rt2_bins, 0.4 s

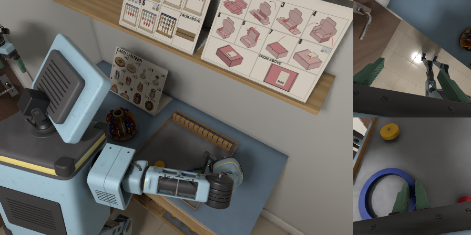R 321 -479 25, 8 70 -71, 99 -11 0, 13. L 377 414 463, 0 1 -100, 0 -100 -1, 110. Base. Camera -287 -538 1157, 63 17 -76, 26 -97 0

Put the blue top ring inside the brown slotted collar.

0 131 135 139 128 128 128 233 128 128 128 128 128 128 0 128 128 128
